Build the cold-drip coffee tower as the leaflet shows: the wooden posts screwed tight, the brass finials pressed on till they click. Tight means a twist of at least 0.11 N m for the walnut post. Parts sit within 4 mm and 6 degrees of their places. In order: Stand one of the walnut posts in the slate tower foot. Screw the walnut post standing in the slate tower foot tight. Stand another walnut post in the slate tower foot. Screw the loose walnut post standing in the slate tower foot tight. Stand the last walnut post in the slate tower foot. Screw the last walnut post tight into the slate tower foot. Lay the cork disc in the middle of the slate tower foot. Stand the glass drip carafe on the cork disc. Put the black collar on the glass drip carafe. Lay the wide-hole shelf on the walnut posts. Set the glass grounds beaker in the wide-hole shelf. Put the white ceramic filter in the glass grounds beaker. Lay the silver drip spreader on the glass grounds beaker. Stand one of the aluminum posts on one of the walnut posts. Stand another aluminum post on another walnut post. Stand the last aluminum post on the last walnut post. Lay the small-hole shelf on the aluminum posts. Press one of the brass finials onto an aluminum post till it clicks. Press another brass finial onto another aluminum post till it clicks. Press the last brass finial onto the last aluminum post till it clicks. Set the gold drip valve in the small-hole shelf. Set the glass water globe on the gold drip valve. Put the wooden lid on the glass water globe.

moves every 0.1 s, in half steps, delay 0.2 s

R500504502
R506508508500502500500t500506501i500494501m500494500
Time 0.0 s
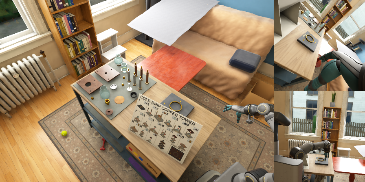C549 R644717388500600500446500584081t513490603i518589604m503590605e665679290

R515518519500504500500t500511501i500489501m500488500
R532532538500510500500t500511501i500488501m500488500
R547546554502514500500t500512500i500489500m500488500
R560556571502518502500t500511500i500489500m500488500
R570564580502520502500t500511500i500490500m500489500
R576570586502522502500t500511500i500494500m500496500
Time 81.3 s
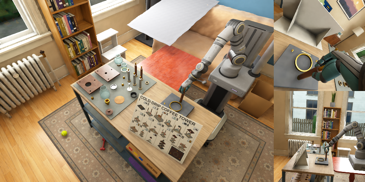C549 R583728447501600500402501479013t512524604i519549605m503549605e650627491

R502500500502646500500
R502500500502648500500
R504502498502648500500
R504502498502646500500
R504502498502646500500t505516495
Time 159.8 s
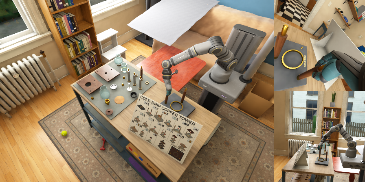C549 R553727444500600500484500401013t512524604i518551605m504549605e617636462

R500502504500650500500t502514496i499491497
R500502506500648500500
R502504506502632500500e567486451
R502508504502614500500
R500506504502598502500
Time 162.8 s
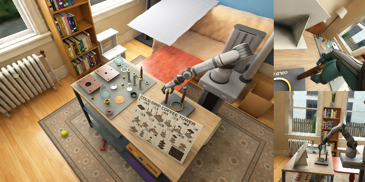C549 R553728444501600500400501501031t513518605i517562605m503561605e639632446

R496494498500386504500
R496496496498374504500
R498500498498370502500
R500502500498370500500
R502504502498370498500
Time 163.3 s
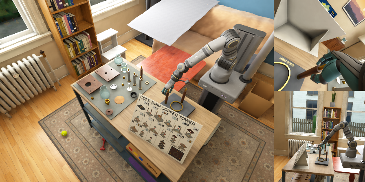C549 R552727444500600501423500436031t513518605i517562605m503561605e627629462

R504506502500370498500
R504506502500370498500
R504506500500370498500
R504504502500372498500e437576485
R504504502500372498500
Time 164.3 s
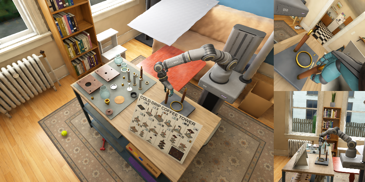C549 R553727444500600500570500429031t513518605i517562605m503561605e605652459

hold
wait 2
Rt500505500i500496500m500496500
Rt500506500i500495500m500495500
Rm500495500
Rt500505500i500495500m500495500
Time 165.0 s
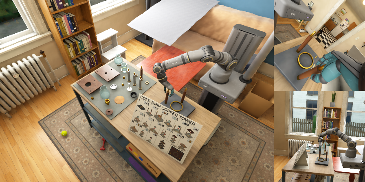C549 R553727444500600500573500431025t513521605i517559605m503559605e604653459

Rt500504500i500495500m500495500
Rt500499500i500495500m500495500
Ri500495500m500495500
Ri501500500m500495500
Ri500501500m500495500
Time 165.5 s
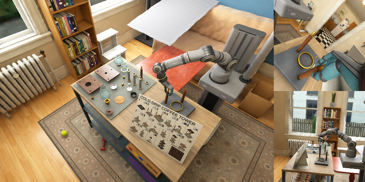C549 R553727444500600500573500431017t513523605i517553606m503551605e604653459

Rt500504499i500497499m500499499
Rt500508498i500494498m501499498
Rt501510498i500493498m501498498
Rt501510498
Ri499493498m500496499
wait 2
R500502500502514500500
R498502500502554500500
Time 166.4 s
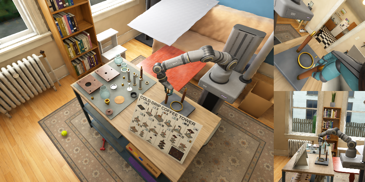C549 R553727444500600500573500431014t513524604i518551605m503550605e604653459

R498502500500598500500
R498502500500630500500
R498502502498646500500t501510497
R498502502500650500500t501511496i499492497
R498502502500650500500t501513496i499491497
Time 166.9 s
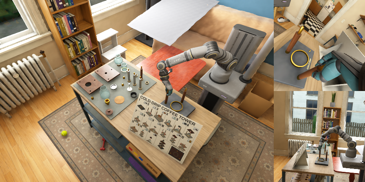C549 R553727444500600500521500402013t513524604i518551605m503549605e612643460

R498502502500650500500
R498502504500650500500
R498502504500650500500
R500502504500644500500
R502504504502630500500e567490447
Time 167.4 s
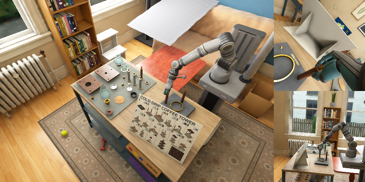C549 R553727444501600500426500432013t513524604i517551605m503549605e628630460

R502506504502612500500e570526391
R500504504502596502500
R498500502502566504500
hold
Rt501511497i500488496m500495498
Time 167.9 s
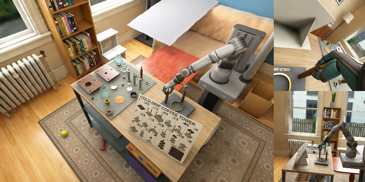C549 R553728444501600499400501503013t513526604i517553605m503550605e641635441

Rt501509498i500490497m500496498
R498500502t501507498i500492497m500497498
Ri499492498m500498499
hold
Rt501504499i499496499m500499500
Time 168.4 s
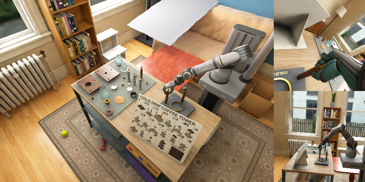C549 R553727444500600500400500509013t513525604i518552606m503549605e643637437

Rt500501500i500500499m501500500
Rt500499500i500501500m500501500
Rt500499500i500502500m500502500
Rt500498500i500502500m500502500
Rt500497500i500503500m500503500
Rt500493500i500507500m500510500
Rt500495500
Rt500497500
hold
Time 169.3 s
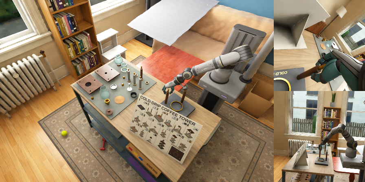C549 R553727444500600500400500508028t513518605i518559606m503558605e643637437

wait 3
R498502502
R498504502500486500500
R500508502500458498500
R500506500500430498500
R498500500500404500500e439446631
R496494500498388504500
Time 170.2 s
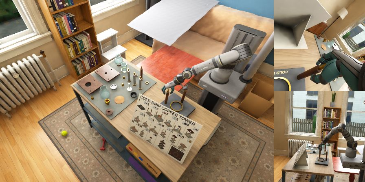C549 R553728444501600500400501497031t512517605i518561606m503561605e638632447

R496496498498376504500
R496498498496372504500
R498502500498370502500
R500504500498370500500
R502504502500370498500
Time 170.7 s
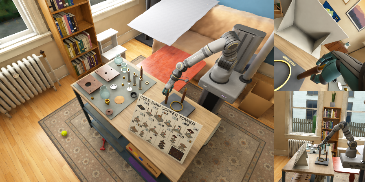C549 R552727444499600501430500428031t512517605i518561606m503561605e626631459

R504504502500370498500
R504504502500370498500
R504506502500372498500
R502504502500372498500
R502504502502374498500
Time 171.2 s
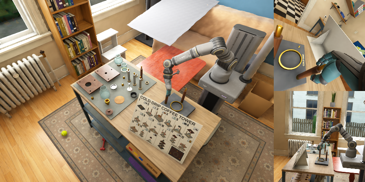C549 R553727444499600500512500401031t512517605i518561606m503561605e612643459

R502504502502404498500
R502504500500442498500
hold
R500502500
hold
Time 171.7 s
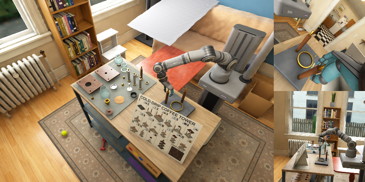C549 R553727444500600500572500430031t512517605i518561606m503561605e605653458

hold
hold
Rt500505500i500494500m500496500
Rt500506500m500495500
Ri500494500
Rt500505500i500493500m500495500
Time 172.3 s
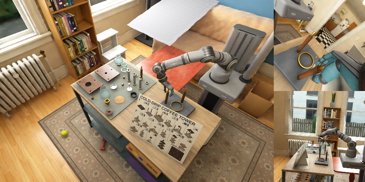C549 R553727444500600500573500431025t513520605i518557606m503558605e604653458

Rt500504500i500494500m500495500
Rt500504500i500493500m500495500
Rt500499500i499498499m500495500
Rm500495500
Rt500502500i499497499m500499500
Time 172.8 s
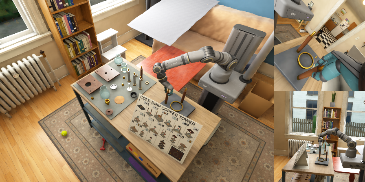C549 R553727444500600500573500431015t512524605i518552606m503551605e604653458

Rt501508498i500492498
Rt501514496i500489497m501498498
Rt501516495i499487496m501496498
hold
Rm500496498
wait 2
R498502500500518500500
R498502500500560500500
R498502500500602500500
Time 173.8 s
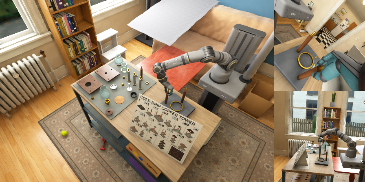C549 R553727444500600500573500431013t512525604i517551606m503550605e604653458

R496502500500632500500
R496502500500646500500
R496502502500650500500
R496502502500652500500
R496502504500652500500
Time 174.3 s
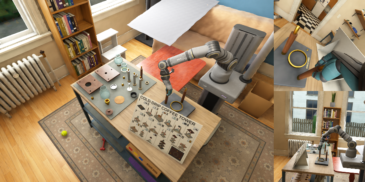C549 R553727444500600500509500400013t512525604i517551606m503550605e615640459

R496502504500650500500
R498502504500650500500
R500504506502644500500
R502506506502630498500e571498440
R500508506502616500500e577542374
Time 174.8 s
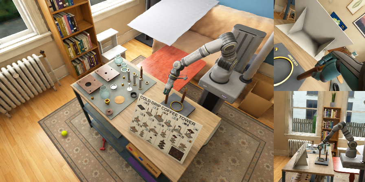C549 R553727444501600500419500442013t513524605i517550606m503549605e631629458

R498504506502594502500e582580338
R498498504502562504500
hold
hold
hold
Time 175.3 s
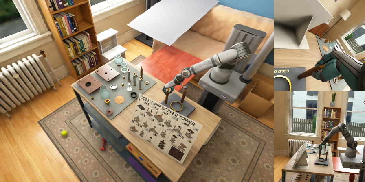C549 R553727444501600499400501506013t512526604i518552606m503550605e643638436

hold
Rt501512497i500488496m500498499
Rt500505499i500495499m500499500
Rt500499500i500501500m500501500
R498500502
Rt500499500i499502500m500502500
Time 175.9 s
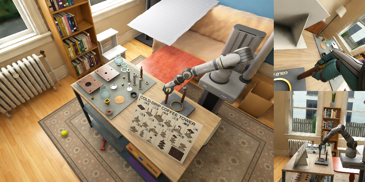C549 R553727444500600499400500509014t513524605i519552607m503550605e644639435

Rt500498500i499502500m500503500
Rt500496499i499505499m500505500
Rt500492500i500509499m500509501
Rt500494500i500507499
Rt500498500
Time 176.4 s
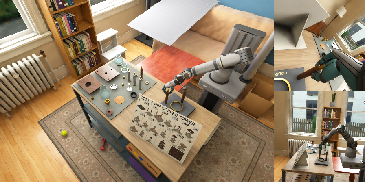C549 R553727445500600500400500509022t512521604i517556606m503554605e644639435

Ri500501500
Rm500501500
Ri500499500
hold
R500504502500498500500
R500506502500476500500
R500508502500446500500
R500504502500418500500
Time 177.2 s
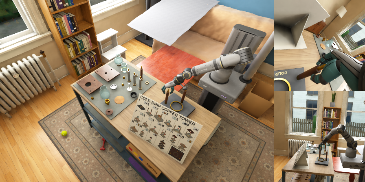C549 R553727444500600500400500508031t512517604i517561606m503561606e643638436

R496498500500396502500e443458599
R496496498500382502500
R496498496500374502500
R498502498498370502500
R500502500498370500500
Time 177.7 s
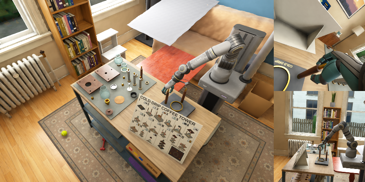C549 R553727444500600501413501451031t512517604i517561606m503561606e632631453

R502504502498370498500
R504504502500370498500
R504506502500370498500
R504504502500370498500
R504504502500372498500
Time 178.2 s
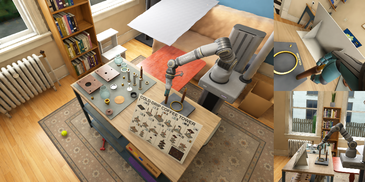C549 R552727444499600500483500401031t512517604i517561606m503561606e617640455

R502504502500372498500
R502504502500384498500
R502504502500418498500
hold
hold
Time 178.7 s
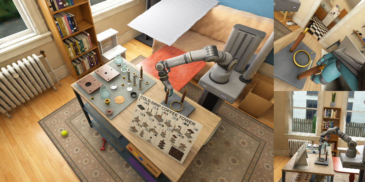C549 R553727444499600500564500423031t512517604i517561606m503561606e606653456

R500502500
hold
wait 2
Rt500504500i500495500m500495500
R500502498t500505500i500494500m500494500
Ri500494500m500494500
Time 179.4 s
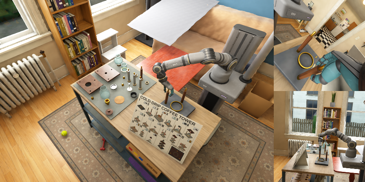C549 R553727444500600500573500431031t512517604i517561606m503561606e605654456

Rt500504500i500494499m500494499
Rt500504500i500494499m500494499
R498502500500508500500t500504500i500494500m500494500
R498502500500546500500t500499500i500501500m500495500
R498502500500590500500t500501500i500499500m501500500
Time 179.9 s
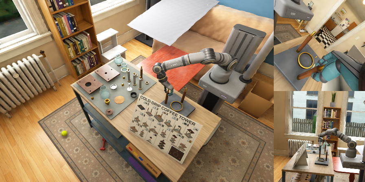C549 R553727444500600500572500431016t512523604i517553605m503551605e605654455

R498502500500626500500t501506498i500495498m500500499
R498502500500644500500t501511497i500492497m500498498
R498502502500648500500t502514496i500490497m500496498
R500502502500650500500
R500500502498650500500
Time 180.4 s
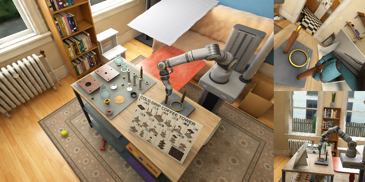C549 R552727444500600500514500401013t512524604i518552605m503549604e614642455

R500500502498650500500t503513496m500499500
R502502502500650500500
R502502502500648500500e585464480
R502504502502636500500e576488454
R502506502500622500500e577530400
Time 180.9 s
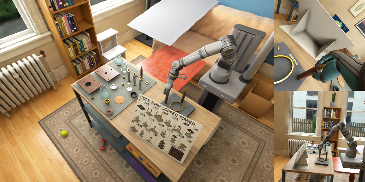C549 R552727444500600500422500437012t511525604i519551605m503548604e631631454

R500502500502602502500
R498500498502568504500
R496498496502538504500
Rt503510498i498488496m500497499
Rt503506499i498491497m500499499
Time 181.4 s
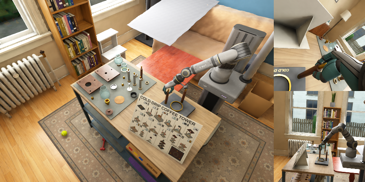C549 R553727445501600499400501506012t512527603i519553606m503549605e644639436

Rt504507498
R498500500502498500500t504508498
Rt504509498
Rt504510498
Rt502505499i500496499
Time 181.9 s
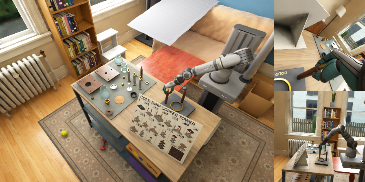C549 R553727445500600500400500509013t512525604i517552606m503548604e644640434

Rt499500500i500501500m500501500
Rt500499500
Rt500498500i500502500m500502500
Rt500498500i500502500m500502500
Rt500497500i500503500m500504500
Rt501494500i500507500m500510501
Rt501496500
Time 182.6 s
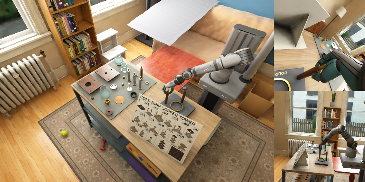C549 R553727444500600500400500509018t512522605i517555606m503551604e645640434

hold
Rm500503500
hold
hold
hold
R500502500
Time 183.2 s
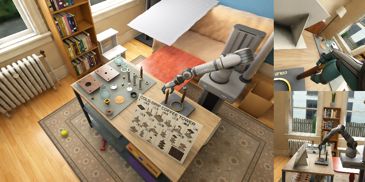C549 R553727444500600500400500509031t512518605i517561606m503561605e645640434

R500504500500482500500
R500508500500452498500
R498506502500424498500e435422635
R496500502498400500500
R496496500498384502500
R496496498498374504500
R498500498498370502500
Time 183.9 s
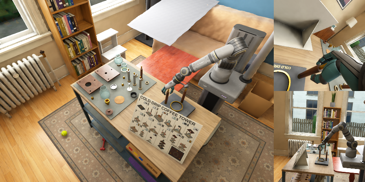C549 R553728445502600501405502469031t512518605i517561606m503561605e634630453

R500502498498370500500
R502504500498370498500
R502504500498370498500
R502504502500370498500
R504504502500370498500
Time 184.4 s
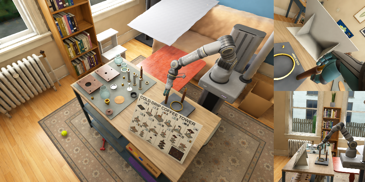C549 R552727444499600501463500407031t512518605i517561606m503561605e620637456

R504504502500372498500
R502504504500372498500
R502504502500380498500
R502504502500412498500
hold
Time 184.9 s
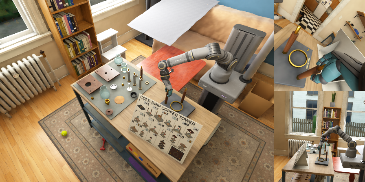C549 R553727444499600500549500413031t512518605i517561606m503561605e607650456

hold
hold
R500502500500498500500
hold
hold
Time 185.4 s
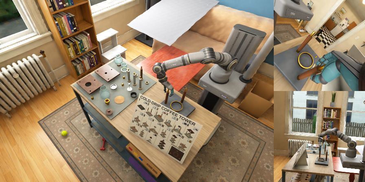C549 R553727444500600500572500431031t512518605i517561606m503561605e605654456

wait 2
Rt500504500i500496500m501497500
Rt500506500i500494500m501495500
Ri500493500m500495500
Rt500505500i500493500m500495500
Rt500504500i500493500m500495500
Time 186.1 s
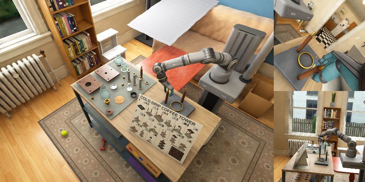C549 R553727444500600500573500431022t512522605i517556606m504557605e605654456

Rt500504500i500493500m500495500
R500502498t500499500i500498499m500495500
Rm500495500
Rm500495500
Rt500506499i500495499m500500499
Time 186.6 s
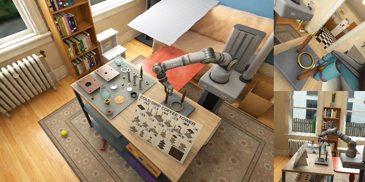C549 R553727444500600500573500431016t512522605i518552606m504550605e605654456

Rt501512497i500492498m500500499
Rt501514497i500491498m500499499
Rt501512497m500498499
Rm500497499
Ri499491497
hold
R500502500500508500500
R498502500500546500500
R498502500500590500500
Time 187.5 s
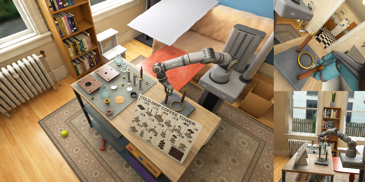C549 R553727444500600500572500431013t513524605i518551606m503549605e605654456

R498502500500626500500
R498502502500644500500
R498502502500650500500t502513496i499490496
R498502502500650500500t502515495i499489496m500497498
R498502502500650500500
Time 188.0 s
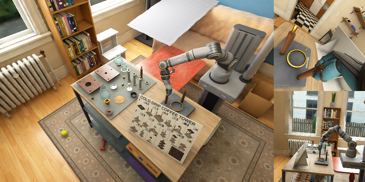C549 R553727444500600500504500400013t512524605i518551606m503549605e614642456

R498502504500650500500
R498502504500650500500
R500502504500646500500
R502504504502634500500e574488458
R502506504502620500500e575528404
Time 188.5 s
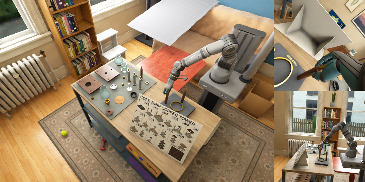C549 R553727444501600500416501445012t512525604i518550606m503549604e631630455

R500504504502602502500e581570358
R498500502502570504500
hold
hold
R498500502502504500500t503513496i498486495
